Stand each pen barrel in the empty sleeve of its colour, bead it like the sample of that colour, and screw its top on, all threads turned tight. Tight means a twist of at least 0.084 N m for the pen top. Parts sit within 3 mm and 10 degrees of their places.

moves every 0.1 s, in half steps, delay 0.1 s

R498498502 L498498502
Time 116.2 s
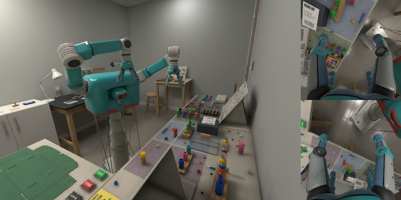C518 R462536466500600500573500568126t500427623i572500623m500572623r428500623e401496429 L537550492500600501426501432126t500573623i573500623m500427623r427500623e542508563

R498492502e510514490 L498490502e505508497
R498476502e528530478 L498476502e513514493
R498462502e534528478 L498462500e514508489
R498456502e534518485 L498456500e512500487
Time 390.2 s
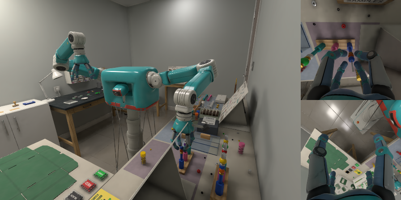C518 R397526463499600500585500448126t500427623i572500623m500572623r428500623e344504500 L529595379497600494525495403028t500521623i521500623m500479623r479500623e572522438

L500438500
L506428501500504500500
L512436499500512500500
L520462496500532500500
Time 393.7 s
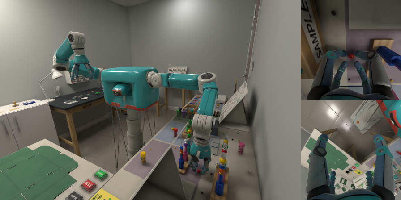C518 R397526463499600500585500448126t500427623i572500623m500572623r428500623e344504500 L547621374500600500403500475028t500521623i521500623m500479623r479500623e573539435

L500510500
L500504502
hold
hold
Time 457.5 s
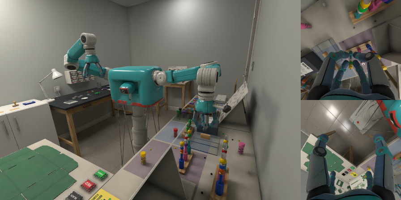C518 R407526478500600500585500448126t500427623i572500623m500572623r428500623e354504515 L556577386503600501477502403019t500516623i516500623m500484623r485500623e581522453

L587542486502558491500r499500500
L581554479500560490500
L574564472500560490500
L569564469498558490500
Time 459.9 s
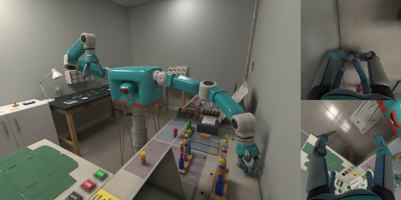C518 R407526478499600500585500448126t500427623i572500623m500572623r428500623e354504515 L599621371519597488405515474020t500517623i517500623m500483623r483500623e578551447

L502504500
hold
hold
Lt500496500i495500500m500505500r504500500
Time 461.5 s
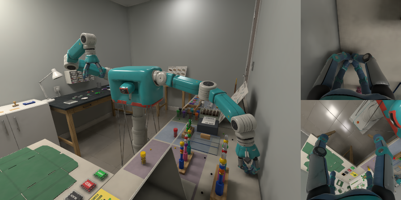C518 R407526478499600500585500448126t500427623i572500623m500572623r428500623e354504515 L599621371519597488405515474007t500511623i510500623m500490623r489500623e578552447

L496456509
L492448530498500500500e534448536
L489442553
L479444564e523380540
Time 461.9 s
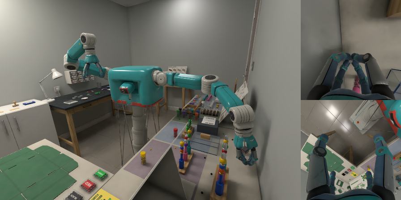C518 R407526478499600500585501448126t500427623i572500623m500572623r428500623e354504515 L597612376519597487405515474007t500511623i510500623m500490623r489500623e583544451

L466454562e483348518
L453456557e447342499
L437448550
L428444544
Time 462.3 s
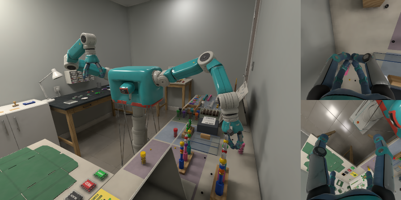C518 R407526478499600500585500448126t500427623i572500623m500572623r428500623e354504515 L588601389520597487405516474007t500511623i510500623m500490623r489500623e580513456

L422444537
L416444530
L413444525
L413446523e486468521
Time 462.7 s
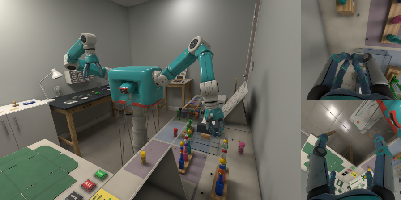C518 R407526478499600500585501448126t500427623i572500623m500572623r428500623e354504515 L570590396519597487405515473007t500511623i510500623m500490623r489500623e567492458

L413446523e511488524
L416450520e522504518
L420456519502500502500e518510508
L434474516e518518496
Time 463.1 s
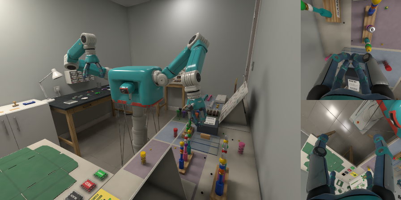C518 R407526478499600500585500448126t500427623i572500623m500572623r428500623e354504515 L551579400519597487405515474007t500511623i510500623m500490623r489500623e567488463

L457500511e516524486
L480512504e509520486
L495508503
L498500502
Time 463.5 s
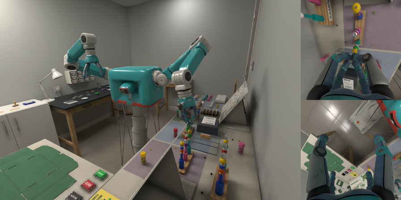C518 R407526478499600500585500448126t500427623i572500623m500572623r428500623e354504515 L543579402519597488405515474007t500511623i510500623m500490623r490500623e569492461

hold
hold
hold
hold
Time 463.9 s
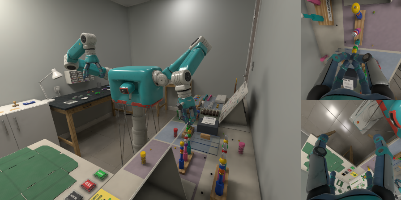C518 R407526478499600500585500448126t500427623i572500623m500572623r428500623e354504515 L542579402519597488405515474007t500511623i510500623m500490623r490500623e569492461

hold
L502510500504500509500
L502520500508500519500
L502522500508500517500
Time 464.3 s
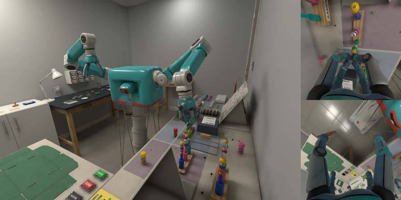C518 R407526478500600500585500448126t500427623i572500623m500572623r428500623e354504515 L542581402514598490404511474007t500511623i510500623m500490623r490500623e570493461

L502516500
L500512502500500502500
L500510502
L502508502
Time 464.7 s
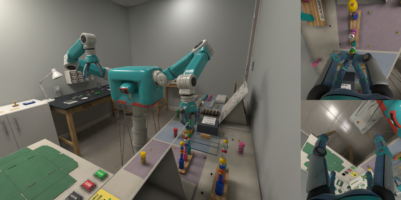C518 R407526478500600500585500448126t500427623i572500623m500572623r428500623e354504515 L542584402508599492404506474007t500510623i510500623m500490623r490500623e573497460

L503508503
hold
hold
L502504502
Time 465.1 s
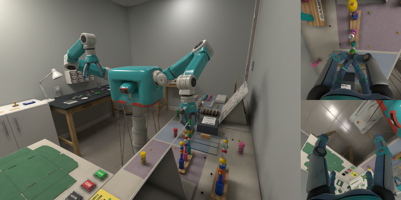C518 R407526478500600500585500448126t500427623i572500623m500572623r428500623e354504515 L542585402508599492404506474007t500510623i510500623m500490623r490500623e573498460

L502502502
L502502502
hold
hold
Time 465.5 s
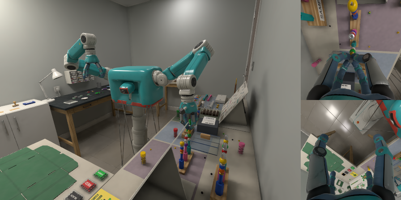C518 R407526478500600500585500448126t500427623i572500623m500572623r428500623e354504515 L542585402508599492404506474007t500510623i510500623m500490623r490500623e573498460

hold
L502500502
L502496502
L502494502
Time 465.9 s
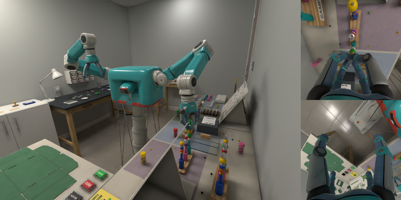C518 R407526478500600500585500448126t500427623i572500623m500572623r428500623e354504515 L542584402508599492404506474007t500510623i510500623m500490623r490500623e573497460

L500492502
Lt500494497i491500496m500508497r509500496
hold
Lm500508496
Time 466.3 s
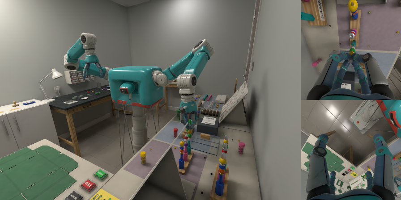C518 R407526478499600500585500448126t500427623i572500623m500572623r428500623e354504515 L542584402508599492404506474008t500510623i510500623m500489623r489500623e573497460

Lm500509495r509500495
hold
hold
L502498502502500498500t500495497i492500496m500507496r507500496
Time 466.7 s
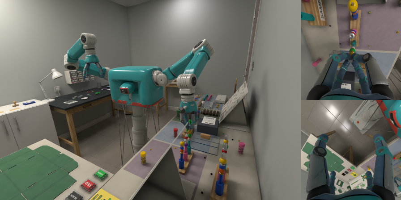C518 R407526478499600500585500448126t500427623i572500623m500572623r428500623e354504515 L542584402508599492404506474007t500510623i510500623m500490623r490500623e573497460

L504498501503500497500
L504498501503500497500
Lt500495498m500507497
hold
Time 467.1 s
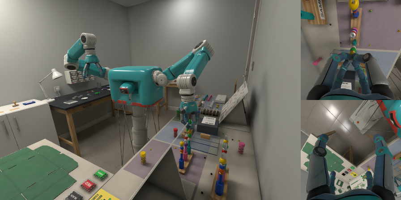C518 R407526478499600500585500448126t500427623i572500623m500572623r428500623e354504515 L543584402510599494404509474008t500511623i510500623m500489623r489500623e573498459

hold
L500500502
L498502502
hold
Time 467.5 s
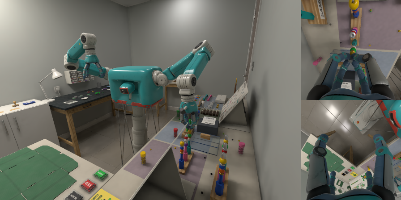C518 R407526478499600500585500448126t500427623i572500623m500572623r428500623e354504515 L543584402510599494404509474008t500511623i510500623m500489623r489500623e573498459

hold
hold
hold
hold
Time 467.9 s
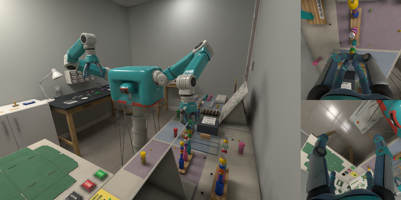C518 R407526478499600500585500448126t500427623i572500623m500572623r428500623e354504515 L543584402510599494404509474008t500511623i510500623m500489623r489500623e573498459

hold
hold
hold
L502500502
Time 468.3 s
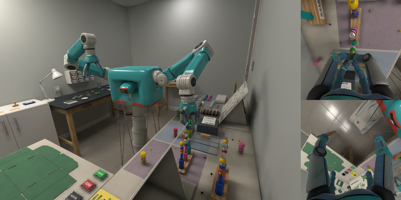C518 R407526478499600500585500448126t500427623i572500623m500572623r428500623e354504515 L543584402510599494404509474008t500511623i510500623m500489623r489500623e573498459

L502502502
L500502502
L500502500
L500504500
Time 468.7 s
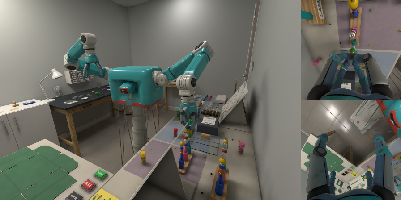C518 R407526478499600500585500448126t500427623i572500623m500572623r428500623e354504515 L543585402510599494404509474008t500511623i510500623m500489623r489500623e574499459

hold
hold
Lt500495497i491499496m500509496
hold
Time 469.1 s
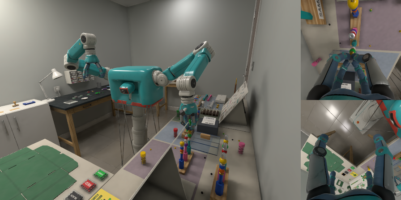C518 R407526478499600500585500448126t500427623i572500623m500572623r428500623e354504515 L543586402510599494404509474008t500510623i510500623m500489623r489500623e574499458

Lr508499496
Lr508499496
hold
Lt500496498i493499497m500506497r506499498
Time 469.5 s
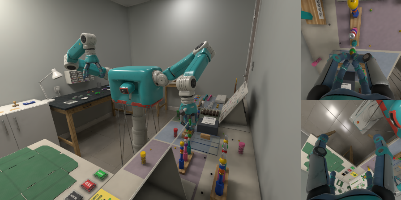C518 R407526478499600500585500448126t500427623i572500623m500572623r428500623e354504515 L543586402510599494404509474008t500511623i510500623m500490624r489500623e574499458

Lt500499499i498500499m500502499r502500499
Lt500501500i501500500m500499500r499500500
Lt500502500i502500500m500498500r498500500
Lt500503500i503500500m500497500r497500500
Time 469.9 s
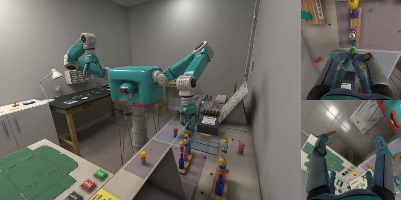C518 R407526478499600500585500448126t500427623i572500623m500572623r428500623e354504515 L543586402510599494404509474009t500512623i511500624m500489624r488500623e574499458

Lt500504500i504500500m500496500r496500500
Lt500505500i507500500m500493500r494500500
L500498502t500504500
Lm500497499
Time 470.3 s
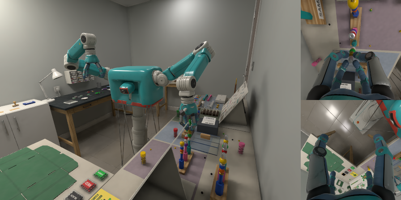C518 R407526478499600500585500448126t500427623i572500623m500572623r428500623e354504515 L543586402510599494404509474020t500517623i516500624m500483624r483500623e574499458

hold
hold
Li500500499
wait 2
L502498500506500511500
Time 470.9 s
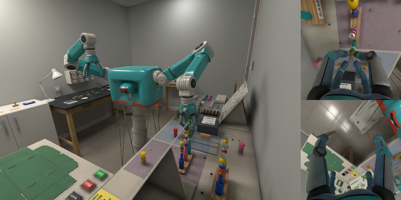C518 R407526478499600500585500448126t500427623i572500623m500572623r428500623e354504515 L543586402510599494404509474023t500518623i519500623m500482623r481500623e574499458

L504500499510500520500
L504500499507500515500
hold
hold
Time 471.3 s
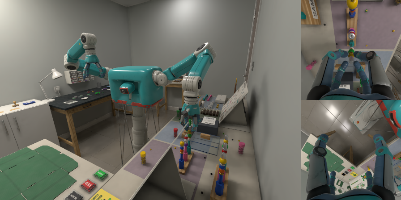C518 R407526478499600500585500448126t500427623i572500623m500572623r428500623e354504515 L543586402501600499403501474023t500518623i519500623m500482623r481500623e576501459

hold
Lt500497500i497500500m500503500r504500500
Lt500496500i496500500m500504500r505500500
Lt500496501r505500500
Lt500496500i496500500m500504500r506500499
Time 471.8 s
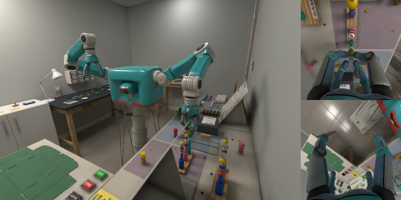C518 R407526478499600500585500448126t500427623i572500623m500572623r428500623e354504515 L543586402501600500403501474018t500515623i516500623m500484623r484500623e576501459

Lt500495500i496500500m500504500r506500500
Lt500495500i496500500m500504500r505500500
Lt500495500i495500500m500504500r505500500
Lt500500499i495500500r501500499
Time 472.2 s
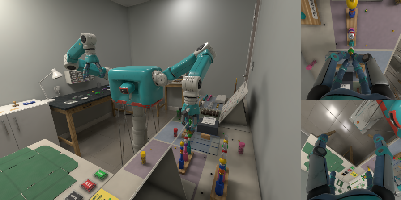C518 R407526478499600500585500448126t500427623i572500623m500572623r428500623e354504515 L543586402501600500403501474009t500510624i513500623m500488623r490500624e576501459

Lt500496498i496500498m500505498r506500497
Lt500493496i491500495m500509495r511500494
L500498502500504502500t500492496i491500494
L500500502500516502500
L500500502498530500500
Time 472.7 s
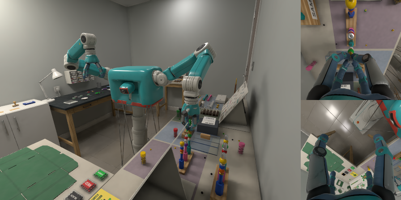C518 R407526478499600500585500448126t500427623i572500623m500572623r428500623e354504515 L543586402500600500403500477007t500510623i511500623m500489623r490500623e576501459

L502500502498544498500i492500496
L502498500500556498500t500494497
L500498500500578500500
L500500500500596500500t500493496i491500495m500509495
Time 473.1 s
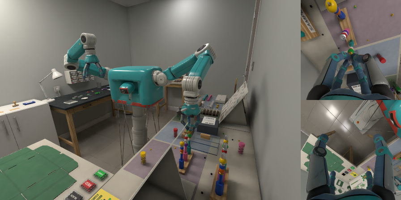C518 R407526478500600500585500448126t500427623i572500623m500572623r428500623e354504515 L543586402500600499401500515007t500510623i511500623m500489623r491500623e577502459

L500500502500604498500
L502498502498606498500t500492496i490500494m500510494r512500493
L502498502498606500500i489500494m500512494r513500493
L500498502500606500500t500491495m500512493r513500492
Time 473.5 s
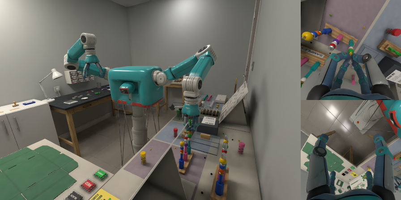C518 R407526478499600500585500448126t500427623i572500623m500572623r428500623e354504515 L543586402500600499434500575007t500510623i511500622m500489623r491500623e578504459

L500498500500604498500
L500498500500602498500i488500494
L500498502500586500500r513500493
L500498502500564500500
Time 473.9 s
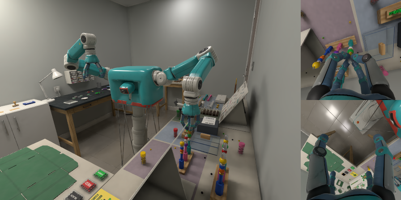C518 R407526478499600500585500448126t500427623i572500623m500572623r428500623e354504515 L543586402500600500515500599007t500509623i511500622m500489622r491500623e579506459

L502498500498534500500
hold
L500498502500502500500
hold
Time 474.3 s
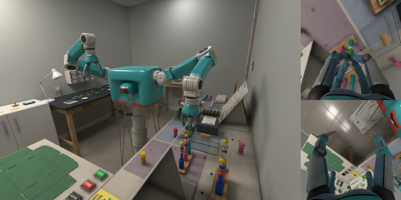C518 R407526478499600500585500448126t500427623i572500623m500572623r428500623e354504515 L543586402499600500536500593007t500509623i511500622m500489622r491500623e579506459

hold
Lt500495498i493500497m500507497r507500497
Lt500499500i499500500m500501500r501500500
L500498500t500501500i501500500m500499500r499500500
L500498500t500502500i503500500m500497500r498500500
Lt500504499i504500499m500496499r497500499
Lt500506500i506500500m500494500r493500500
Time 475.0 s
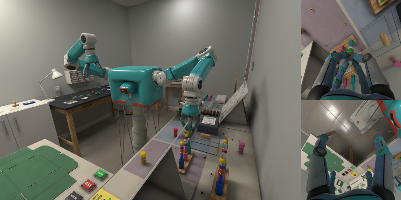C518 R407526478499600500585500448126t500427623i572500623m500572623r428500623e354504515 L543586402500600500537500593011t500512623i514500623m500487623r489500623e579506459

Lt500505500i504500500m500496500r494500500
Li502500501m500498501
hold
hold
L500496502500498500500
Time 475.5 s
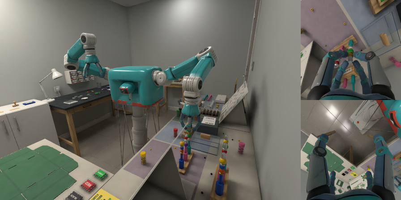C518 R407526478499600500585500448126t500427623i572500623m500572623r428500623e354504515 L543586402499600500537500593021t500517623i518500623m500482623r483500623e579506459

L500496502500494500500
L498496502500482500500
L500496500500460500500
L500498500500438500500
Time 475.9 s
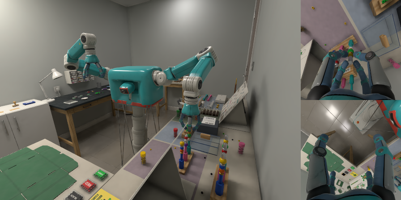C518 R407526478499600500585500448126t500427623i572500623m500572623r428500623e354504515 L543586402500600500530500595021t500517623i518500623m500483623r483500623e579506459

L500498502500414502500
L500498502500400502500
L500496502502396500500
L500498502502394500500
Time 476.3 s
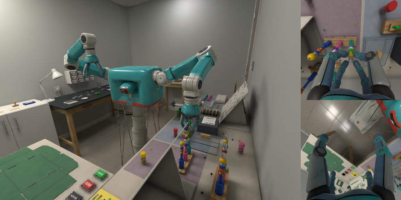C518 R407526478499600500585500448126t500427623i572500623m500572623r428500623e354504515 L543586402499600500479500598021t500517623i518500623m500483623r483500623e579505459

L502498500500394502500
L502496500500394502500e490486500
L500496502500394500500
L500498502500394500500
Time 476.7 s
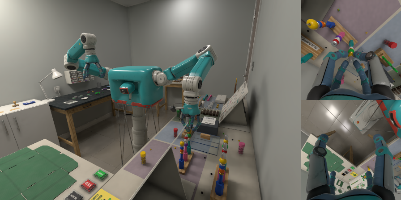C518 R407526478499600500585500448126t500427623i572500623m500572623r428500623e354504515 L543586402500600500410500544021t500517623i518500623m500483623r483500623e578504459

L500498502500396502500
L500498502500396502500
L500496500500394500500
L500498500502394500500
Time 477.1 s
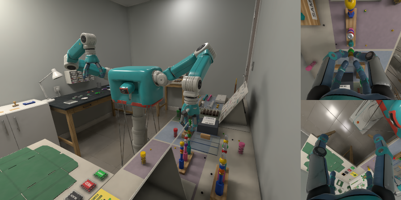C518 R407526478499600500585500448126t500427623i572500623m500572623r428500623e354504515 L543586402500600499406500466021t500517623i518500623m500483623r483500623e576501459

L500498502500394502500
L500498502500394502500
L500496502500396500500e472474496
L502496500500396500500
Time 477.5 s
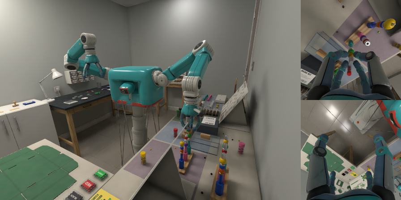C518 R407526478499600500585500448126t500427623i572500623m500572623r428500623e354504515 L543586402500600500460500408021t500517623i518500623m500483623r483500623e572498458

L502498500500394502500
L500498502500394502500
L500498502502394502500e474482495
L500498502502394502500e489494496
